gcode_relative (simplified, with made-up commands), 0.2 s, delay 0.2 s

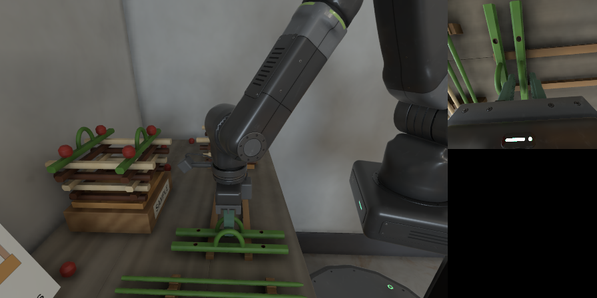R 455 229 46, 0 0 -100, 29 -96 0, 27. Base. Camera 331 597 397, 31 -86 -40, -94 -34 -1

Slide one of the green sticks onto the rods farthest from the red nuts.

G91 G1 X-0.6 Y0.6 Z-4.1
